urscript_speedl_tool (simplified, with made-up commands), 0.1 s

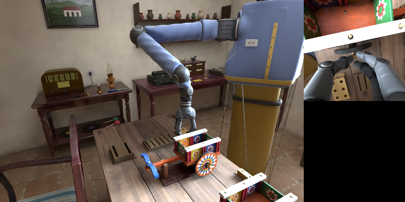R 167 549 892, -2 99 -13, -99 -3 -14, 2, tips 0 -13 177, 15 14 179, -15 8 177. Base. Camera 676, -1 34 94, 100 4 0

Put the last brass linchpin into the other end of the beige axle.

speedl(in_tool([-0.003, -0.001, 0.023, 0.00, 0.00, 0.00]), a=5)
rq_move(255)
set_thumb([0.000, 0.000, 0.000])
set_index([0.000, 0.000, 0.000])
set_middle([0.000, 0.000, 0.000])
set_base([0.000, 0.000, 0.00])
